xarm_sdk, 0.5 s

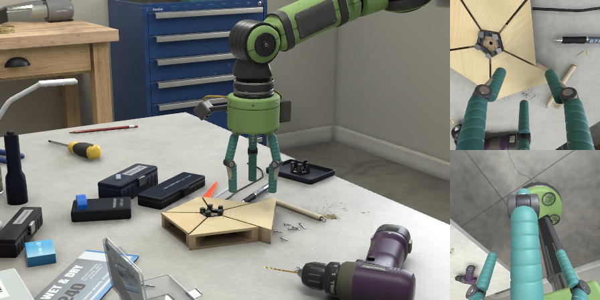R 408 -71 1074, 0 0 -100, 0 -100 0, 102. L 389 600 830, 1 0 -100, 85 -52 1, 60. Camera -507 1159 1192, 84 -47 -28, -50 -87 -1
right.set_servo_cartesian([408.2, -70.5, 1074.4, 180.0, 0.0, 0.0])
right.set_gripper_position(850)
left.set_servo_cartesian([389.0, 600.3, 830.4, 179.5, -0.6, 58.4])
left.set_gripper_position(497)

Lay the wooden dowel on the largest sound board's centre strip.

right.set_servo_cartesian([407.9, -70.2, 1074.6, 180.0, 0.0, 0.0])
left.set_servo_cartesian([387.2, 512.6, 810.6, 180.0, 0.1, 70.3])
